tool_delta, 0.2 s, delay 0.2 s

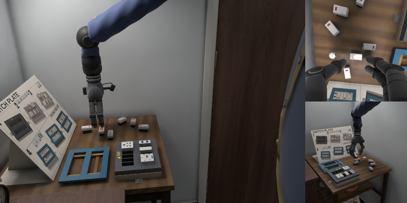R -252 490 1011, 0 100 0, 13 0 -99, 53, tips 0 -39 177, 15 37 178, -15 37 178. Base. Camera 567, -1 38 93, 100 3 0

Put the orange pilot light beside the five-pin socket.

R501500504500499500501t500499500i500500500m500500500
